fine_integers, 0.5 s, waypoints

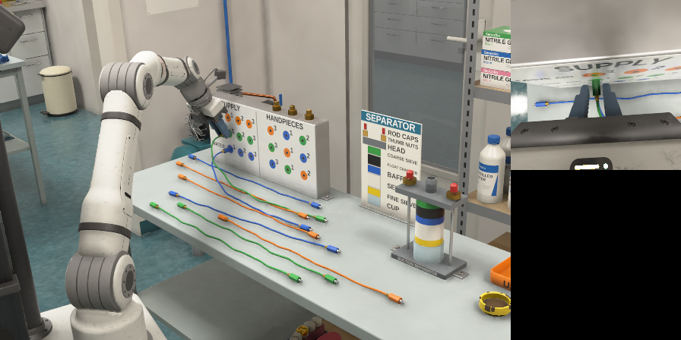R 551 498 112, 49 12 -86, 24 -97 1, 20. Base. Camera -160 -1192 722, 40 84 -37, 89 -45 -6
55093,49794,11184,-29573,-3606,-7976,2018,0,0,0

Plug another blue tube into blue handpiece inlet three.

53424,47559,13858,-30026,-1878,-8164,3096,12,0,0
